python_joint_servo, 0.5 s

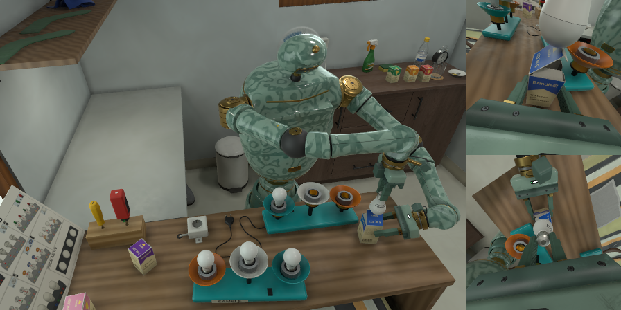R joints 105 -15 -82 52 -132 122 138, 514 115 220, 1 -1 -100, 92 -39 1, 25. L joints 71 30 -74 50 -78 109 -142, 521 131 64, -40 -83 -37, -90 44 -1, 54. Torso joints 278. Base. Camera 1064 -539 949, -76 22 -61, 31 95 -3
right.servo_j([1.839, -0.257, -1.439, 0.911, -2.312, 2.129, 2.409])
right.gripper.move(0.025)
left.servo_j([1.245, 0.515, -1.296, 0.872, -1.358, 1.910, -2.476])
left.gripper.move(0.054)
torso.move(0.278)
base.move(0.000, 0.000, 0.000)

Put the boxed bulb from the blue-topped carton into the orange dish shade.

right.servo_j([1.768, -0.247, -1.409, 1.031, -2.380, 2.138, 2.505])
right.gripper.move(0.020)
left.servo_j([1.246, 0.516, -1.296, 0.875, -1.359, 1.907, -2.472])
left.gripper.move(0.052)
